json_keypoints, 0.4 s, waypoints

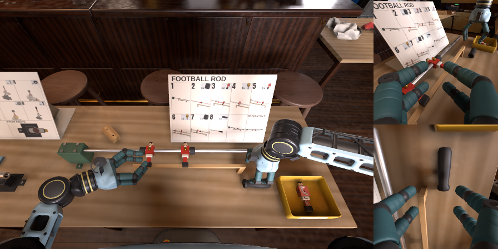R 343 -240 111, 1 0 -100, -100 0 -1, 58, tips 19 -37 131, 19 37 131, -19 37 131, -19 -36 131. L 345 145 174, 49 -83 -27, -86 -51 0, 22, tips 19 19 131, 19 -19 131, -19 -19 131, -19 19 131. Base. Head 0 54. Camera 124 -1 692, 58 0 -81, 0 -100 0
{"right": {"points": [342.5, -240.6, 231.4, 381.9, -240.2, 111.6, 304.3, -239.9, 111.2], "thumb": [18.7, -36.6, 131.1], "index": [18.6, 37.2, 131.3], "middle": [-18.6, 36.8, 131.2], "ring": [-18.6, -36.5, 131.2]}, "left": {"points": [286.6, 244.7, 205.8, 327.3, 134.4, 173.9, 363.4, 155.6, 174.0], "thumb": [18.6, 19.2, 130.7], "index": [18.6, -18.9, 131.1], "middle": [-18.6, -18.9, 131.0], "ring": [-18.6, 19.0, 130.9]}, "base": [0.0, 0.0, 0.000], "head": [-0.001, 0.951]}

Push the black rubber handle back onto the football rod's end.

{"right": {"points": [325.2, -279.8, 228.1, 364.0, -279.9, 108.1, 286.4, -279.3, 108.1], "thumb": [18.4, -37.0, 131.1], "index": [18.6, 37.3, 131.2], "middle": [-18.6, 37.0, 131.2], "ring": [-18.6, -36.8, 131.1]}, "left": {"points": [286.7, 244.6, 205.9, 327.4, 134.3, 173.8, 363.7, 155.7, 173.9], "index": [18.6, -19.3, 131.1], "middle": [-18.6, -18.5, 131.0]}, "base": [0.0, 0.1, 0.000], "head": [0.000, 0.949]}
